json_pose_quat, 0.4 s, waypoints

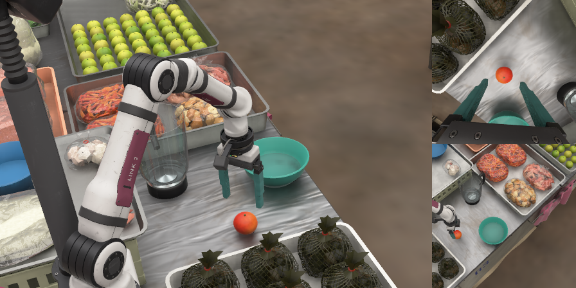R 330 261 103, 0 0 -100, -67 74 0, 72. Camera 35 -783 1000, 19 80 -57, 95 -29 -10
{"arm": {"position": [0.330, 0.261, 0.103], "rotation": [0.001, -0.358, 0.934, 0.001], "gripper": 0.072}}

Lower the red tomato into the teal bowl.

{"arm": {"position": [0.331, 0.261, 0.093], "rotation": [0.002, -0.358, 0.934, 0.000]}}
